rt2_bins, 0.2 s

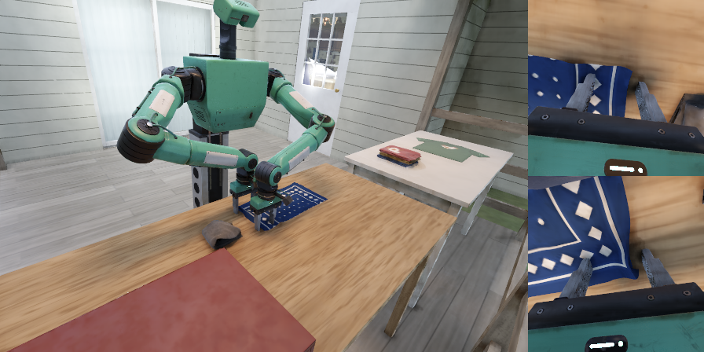R 389 -139 813, 0 2 -100, -4 -100 -2, 70. L 519 -144 813, 0 2 -100, -4 -100 -2, 58. Base. Camera 1084 -690 1391, -66 61 -44, 65 75 7

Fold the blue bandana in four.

0 128 128 130 128 128 128 92 129 128 130 128 128 128 120 128 128 128
